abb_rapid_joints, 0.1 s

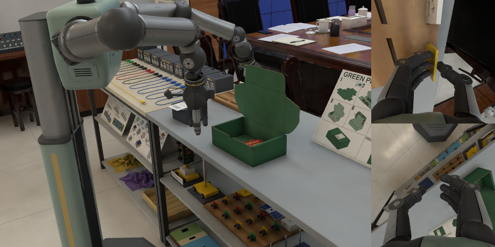R joints 115 57 -117 129 -67 10 71, 417 -215 213, 0 18 -98, 0 98 18, 28, tips 0 -24 145, 23 23 146, 0 22 147, -23 22 146. L joints 88 47 -123 53 -43 1 -42, 692 565 71, 35 22 -91, 76 50 41, 10, tips 0 15 145, 23 -11 147, 0 -12 147, -23 -10 147. Torso joints 785. Base. Camera 484 -1455 738, -8 92 -38, 100 6 -7
T_ROB_R: MoveAbsJ [115.2,56.7,-117.3,129.4,-67.0,9.9,71.5], vmax, fine, tool0;
T_ROB_R: g_MoveTo 28.3;
T_ROB_R: Set_thumb [0.0,-23.7,144.5];
T_ROB_R: Set_index [23.0,22.5,146.2];
T_ROB_R: Set_middle [0.0,22.3,146.9];
T_ROB_R: Set_ring [-23.0,22.0,146.3];
T_ROB_L: MoveAbsJ [88.3,47.1,-123.0,53.4,-43.3,1.3,-42.3], vmax, fine, tool0;
T_ROB_L: g_MoveTo 9.6;
T_ROB_L: Set_thumb [0.0,15.0,144.9];
T_ROB_L: Set_index [23.0,-10.5,147.2];
T_ROB_L: Set_middle [0.0,-12.3,146.8];
T_ROB_L: Set_ring [-23.0,-10.3,147.0];
Set_torso [785.5];
Set_base [0.0,0.0,0.0];

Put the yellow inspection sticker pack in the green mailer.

T_ROB_R: MoveAbsJ [115.2,56.6,-117.3,129.3,-67.0,9.9,71.4], vmax, fine, tool0;
T_ROB_R: g_MoveTo 27.9;
T_ROB_R: Set_thumb [0.0,-23.2,144.2];
T_ROB_R: Set_index [23.0,22.9,145.6];
T_ROB_R: Set_middle [0.0,22.2,146.9];
T_ROB_R: Set_ring [-23.0,21.5,145.7];
T_ROB_L: MoveAbsJ [87.8,46.8,-123.0,52.7,-43.0,1.5,-42.4], vmax, fine, tool0;
T_ROB_L: g_MoveTo 0.0;
T_ROB_L: Set_thumb [0.0,12.6,144.5];
T_ROB_L: Set_index [23.0,-7.0,147.2];
T_ROB_L: Set_middle [0.0,-7.3,146.8];
T_ROB_L: Set_ring [-23.0,-6.8,147.1];
Set_base [0.0,0.1,0.0];
